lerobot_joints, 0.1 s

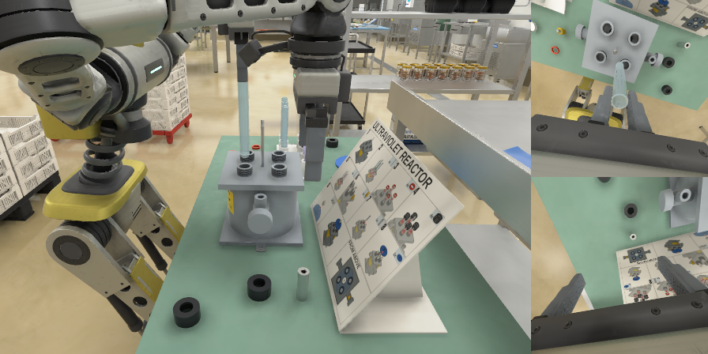R joints 138 57 -125 100 -65 94 -144, 420 -310 331, 0 0 -100, 0 100 0, 110. L joints 134 10 -95 99 -47 88 -89, 303 -29 387, 0 1 -100, 9 -100 -1, 22. Torso joints 377. Base. Camera 370 -763 523, -2 89 -45, 100 3 1
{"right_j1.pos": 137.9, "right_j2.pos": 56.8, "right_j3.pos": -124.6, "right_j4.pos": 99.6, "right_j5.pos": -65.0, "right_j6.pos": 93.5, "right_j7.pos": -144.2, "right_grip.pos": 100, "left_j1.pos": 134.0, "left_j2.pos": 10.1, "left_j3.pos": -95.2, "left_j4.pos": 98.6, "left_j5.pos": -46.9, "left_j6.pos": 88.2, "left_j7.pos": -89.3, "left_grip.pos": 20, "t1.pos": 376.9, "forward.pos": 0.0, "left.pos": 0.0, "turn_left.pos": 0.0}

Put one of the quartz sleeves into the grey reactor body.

{"right_j1.pos": 137.8, "right_j2.pos": 56.8, "right_j3.pos": -124.6, "right_j4.pos": 99.6, "right_j5.pos": -65.0, "right_j6.pos": 93.5, "right_j7.pos": -144.2, "right_grip.pos": 100, "left_j1.pos": 133.6, "left_j2.pos": 7.3, "left_j3.pos": -95.3, "left_j4.pos": 95.9, "left_j5.pos": -47.1, "left_j6.pos": 87.4, "left_j7.pos": -89.3, "left_grip.pos": 0, "t1.pos": 377.5, "forward.pos": -0.1, "left.pos": 0.0, "turn_left.pos": 0.0}
